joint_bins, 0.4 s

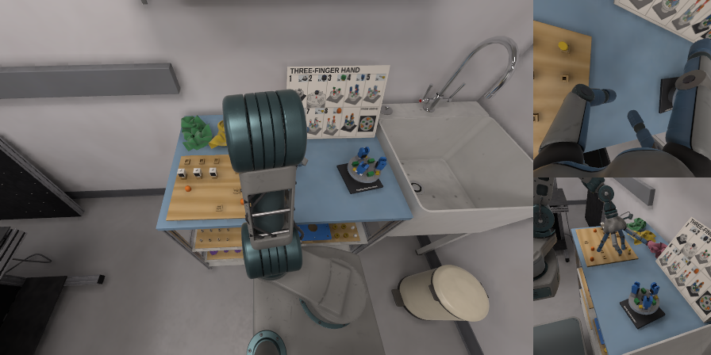R joints -63 56 9 129 28 29 116, 483 52 121, 22 -38 -90, -59 -78 19, 35, tips 0 -27 158, 124 0 138, 0 27 157, -124 0 138. Torso joints 591. Base. Head -2 57. Camera 10 161 731, 55 -2 -83, -3 -100 0

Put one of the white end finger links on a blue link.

127 104 138 101 89 166 129 56 128 128 128 128 128 128 128 128 128 128 128 128 128 128 128 128 128 128
